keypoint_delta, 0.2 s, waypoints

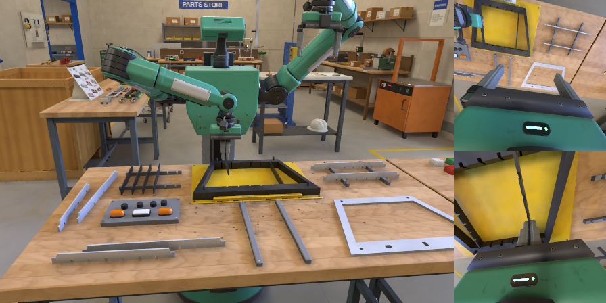R -3 422 1103, -1 100 -2, -99 -1 -10, 3. L 293 45 1066, 0 100 0, 99 0 11, 110. Base. Camera 509, 0 34 94, 100 -1 0

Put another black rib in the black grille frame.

R599500502496500502505501503 L500500500500500500500500500 B500501500
